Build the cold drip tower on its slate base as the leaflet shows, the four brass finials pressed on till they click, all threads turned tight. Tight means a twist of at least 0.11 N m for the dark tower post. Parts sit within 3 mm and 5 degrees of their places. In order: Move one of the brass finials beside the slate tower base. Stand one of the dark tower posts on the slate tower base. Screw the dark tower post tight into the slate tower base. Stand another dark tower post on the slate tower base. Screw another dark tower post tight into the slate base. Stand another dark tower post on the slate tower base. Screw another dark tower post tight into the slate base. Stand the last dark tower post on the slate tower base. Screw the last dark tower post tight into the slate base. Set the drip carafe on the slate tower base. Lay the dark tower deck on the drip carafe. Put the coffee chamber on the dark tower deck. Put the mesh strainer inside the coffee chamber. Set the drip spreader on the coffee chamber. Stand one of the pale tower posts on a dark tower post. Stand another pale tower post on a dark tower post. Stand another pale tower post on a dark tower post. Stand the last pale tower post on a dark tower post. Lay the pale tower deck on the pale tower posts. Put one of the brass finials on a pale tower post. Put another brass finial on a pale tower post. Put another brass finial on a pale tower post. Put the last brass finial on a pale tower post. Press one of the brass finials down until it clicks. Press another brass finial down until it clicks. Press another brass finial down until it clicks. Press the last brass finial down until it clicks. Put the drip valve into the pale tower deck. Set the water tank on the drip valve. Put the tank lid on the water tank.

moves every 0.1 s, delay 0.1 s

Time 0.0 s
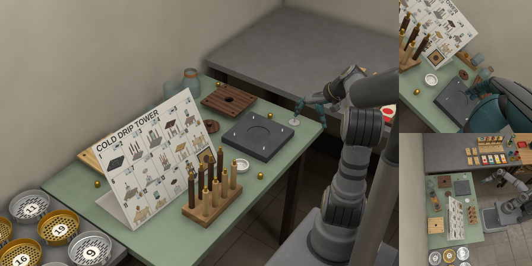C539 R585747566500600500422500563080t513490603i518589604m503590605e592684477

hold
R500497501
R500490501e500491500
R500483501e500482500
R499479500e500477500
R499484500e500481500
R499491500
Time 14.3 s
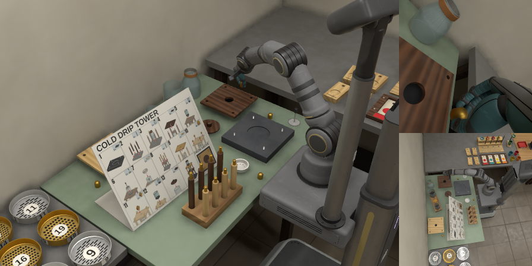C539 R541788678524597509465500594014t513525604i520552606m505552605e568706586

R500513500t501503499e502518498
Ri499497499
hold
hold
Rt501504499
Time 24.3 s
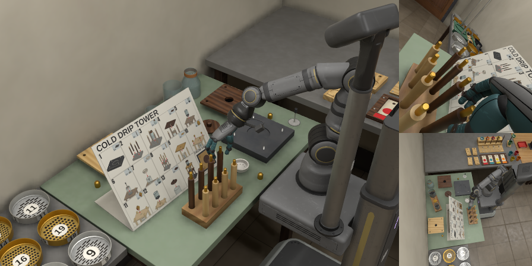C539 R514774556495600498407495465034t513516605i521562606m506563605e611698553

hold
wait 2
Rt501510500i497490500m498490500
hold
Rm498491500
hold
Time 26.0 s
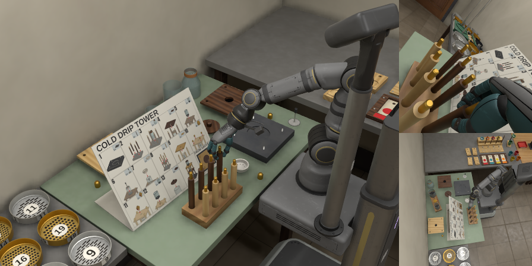C539 R514776556495600498407495465014t512526604i519552605m503553605e610698554

R501475502
R502467505
R506466516500499500500
R511471528
R517478542
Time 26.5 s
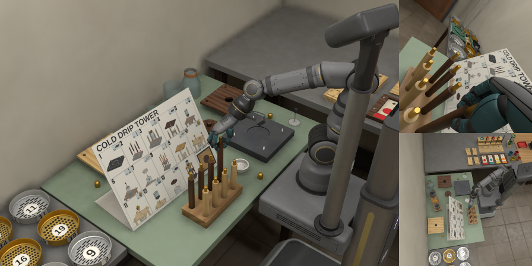C539 R515765557495600498407495465014t512526604i519552605m503553605e614699552

R521483551
R524488557
R525492559
R525496559
R525497559
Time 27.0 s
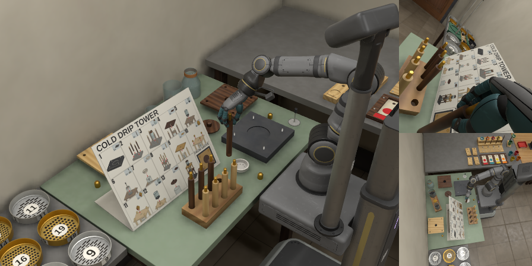C539 R524758579495600498407494464014t512526604i519552605m503553605e616700553

R524499559
R525499559
R525500559
R525500559
R524500559
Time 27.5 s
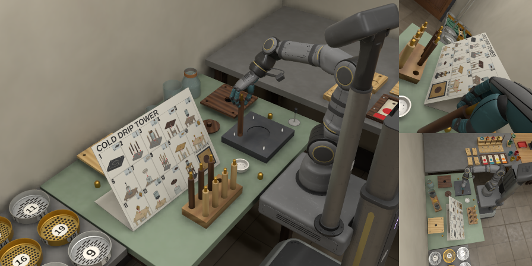C539 R535757605495600497407494464014t512526604i519552605m503553605e607698557

R524500558501500499500
R523501556
R523504554
R521509549
R518513542
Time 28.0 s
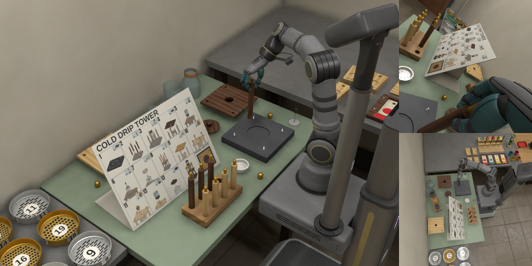C539 R546758630496600498407495464014t512526604i519552605m503553605e586699568

R512515528
R507515515e488509514
R503510506
hold
hold
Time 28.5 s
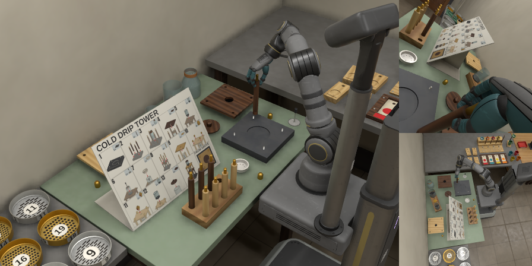C539 R551764642496600498407495464014t512526604i519552605m503553605e577705578

hold
hold
R499503499501500501500
R499506499502500503500
R499509499
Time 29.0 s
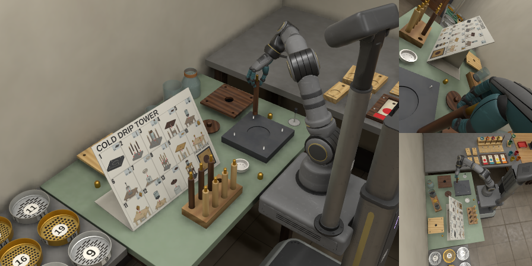C539 R551764642496600498407495464014t512526604i519552605m503553605e577705578

R499510500
R499510500
R499510500
hold
hold
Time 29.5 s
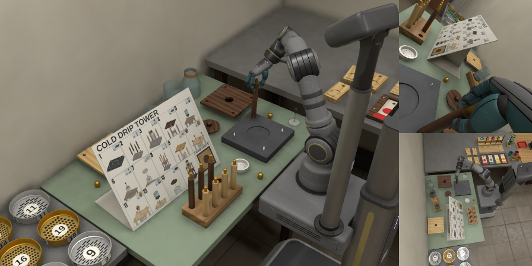C539 R551768641493600500407494464014t512526604i519552605m503553605e577705578

hold
R499500501500506496500
R497500501500514493500
R497499501500531493500
R498499501500547496500
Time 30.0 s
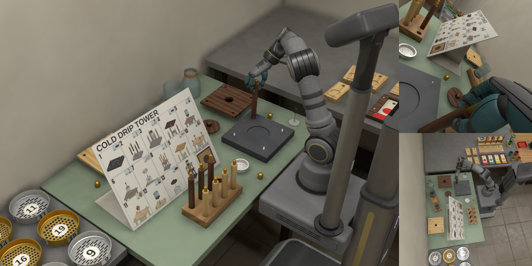C539 R551769642497600500405497470014t511526604i519552605m503553605e577704577

R499499501500558499500t501501500i499500501
R500501500499561500500t501502500i498501501
R500501501500558500500t501503500i497501501
R500500502501555501500t502504500i497499500m501499500
R499498502502551501500t502505500i498497499m501497499
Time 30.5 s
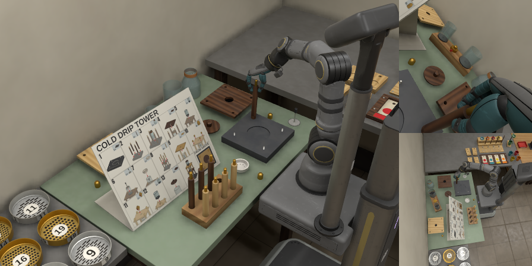C539 R550770641501600499412502548015t512526604i517554606m503554606e598697562

R499498502502549501500i500494498m501495499
R499499502501547500500
R500499501500549500500
R500499501500552500500
R500499501500556500500t501501498m499500499
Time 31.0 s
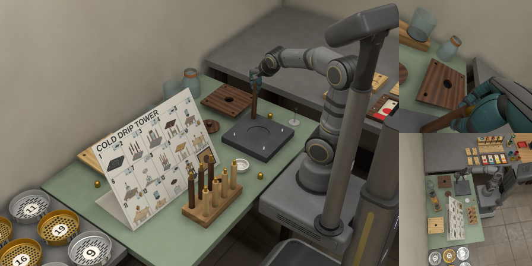C539 R550769642500600500467500594015t512526605i516554606m504552606e601697555

R500499502500559500500t501502497m498500498
R501499502500562500500t502503496
R501499501501563499500t502504496m498499498
R501500501501563499500t502506498m500499500
R500500500500563499500t502508500m501500501
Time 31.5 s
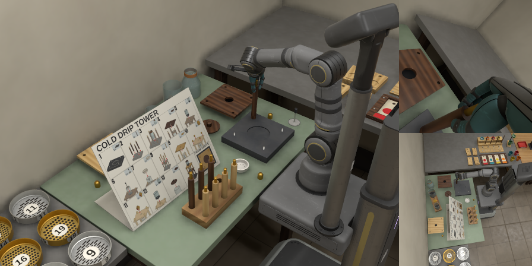C539 R550769642499600500553500585015t513525603i516553605m502552604e589698563

R500500500500563500500
R500500500500562500500
R501500500500562500500
R501500500500562500500
R501500500500550500500
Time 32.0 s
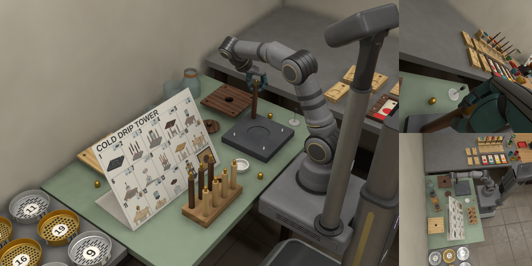C539 R550769642500600501600500506014t514526604i516554606m503553605e572707578

R500500500500530499500m501499501
hold
Rm502498501
Rm501497500
Rm500497499
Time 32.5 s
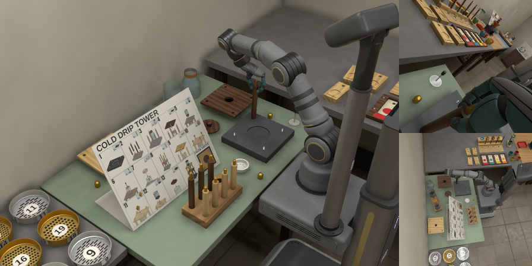C539 R550769642501600501592500461014t514526604i516554606m504553606e567713585

Rt500503499i500498499m500499499
R500501500500498501500t500501500i500501500m499500500
R500501500499486501500t500499500m500502500
R501500500499465500500t500498500i500502500m500502500
R501500500500446500500t500498500i499502500m500503500
R500499499500437500500t500497500i499503500m500503500
